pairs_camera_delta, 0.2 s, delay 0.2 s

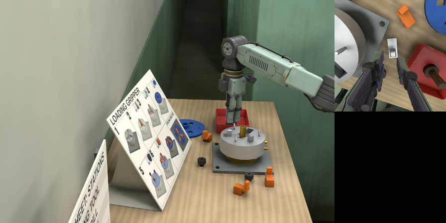R 222 15 1685, 0 92 39, -34 -37 86, 23. Base. Camera 1656, 0 -92 -40

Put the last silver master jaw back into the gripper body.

position x=+1 y=+30 z=+21 rotation rx=+0.3 ry=-5.4 rz=-1.9 | base forward=+0 left=+0 turn_left=+0.0
